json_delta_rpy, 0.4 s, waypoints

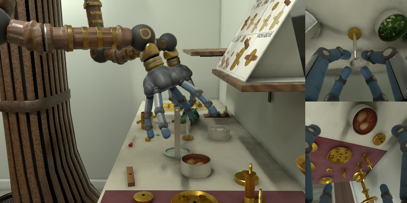R 559 -401 976, 40 -13 -91, 86 -28 42, 195, tips 0 -110 179, 109 0 179, 0 109 179, -109 0 179. L 573 24 949, 28 3 -96, -68 71 -17, 40, tips 0 30 179, 30 0 179, 0 -30 179, -30 0 179. Camera 588 -1237 1209, -13 97 -19, 99 13 -2

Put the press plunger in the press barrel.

{"right": {"position": {"x": 0.0, "y": 0.2, "z": 0.0}, "thumb": {"thumb_x": 0.0, "thumb_y": 0.1, "thumb_z": 0.0}, "index": {"index_x": -0.1, "index_y": 0.0, "index_z": 0.0}, "middle": {"middle_x": 0.0, "middle_y": -0.1, "middle_z": 0.0}, "ring": {"ring_x": 0.1, "ring_y": 0.0, "ring_z": 0.0}}, "left": {"position": {"x": 8.0, "y": 1.1, "z": -64.8}, "rotation": {"roll": -0.2, "pitch": 0.2, "yaw": 0.4}, "thumb": {"thumb_x": 0.0, "thumb_y": 0.1, "thumb_z": 0.4}, "index": {"index_x": 0.4, "index_y": -0.1, "index_z": 0.2}, "middle": {"middle_x": -0.1, "middle_y": -0.1, "middle_z": 0.3}, "ring": {"ring_x": -0.4, "ring_y": -0.1, "ring_z": 0.2}}}
